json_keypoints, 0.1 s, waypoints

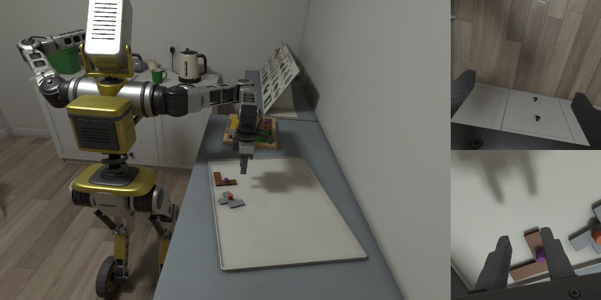R -51 -480 76, 0 0 -100, -100 -8 0, 34. L 469 254 195, 0 0 -100, 0 100 0, 110. Base. Camera -833 -462 644, 84 5 -54, 9 -99 4
{"right": {"points": [-51.1, -479.6, 195.6, -24.0, -477.4, 75.6, -78.3, -481.7, 75.7]}, "left": {"points": [469.3, 253.8, 314.7, 469.3, 318.7, 194.6, 469.4, 188.7, 194.7]}, "base": [0.0, 0.0, 0.000]}

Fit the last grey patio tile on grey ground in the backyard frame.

{"right": {"points": [-102.7, -462.1, 192.5, -77.0, -454.4, 72.4, -129.4, -469.3, 72.6]}, "left": {"points": [469.1, 253.8, 314.6, 469.2, 318.7, 194.6, 469.2, 188.7, 194.6]}, "base": [0.3, 0.0, 0.000]}
